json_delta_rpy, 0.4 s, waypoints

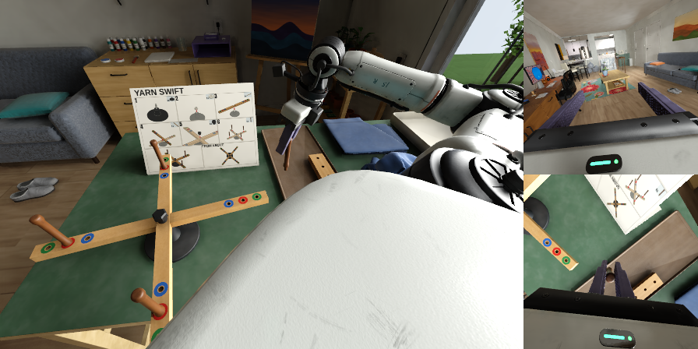R 346 -504 179, 30 -1 -95, -2 -100 1, 18. L 2 657 388, 90 42 -7, 43 -90 0, 128. Base. Head -55 44. Camera 117 -67 539, 41 -59 -69, -82 -57 0

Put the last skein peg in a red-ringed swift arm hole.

{"right": {"position": {"x": 25.0, "y": 124.7, "z": 21.1}, "rotation": {"roll": 0.3, "pitch": 0.1, "yaw": 25.8}, "grip": 0.12}, "left": {"position": {"x": -0.2, "y": 0.1, "z": 0.1}}, "head": {"pan": 0.1, "tilt": 0.0}}
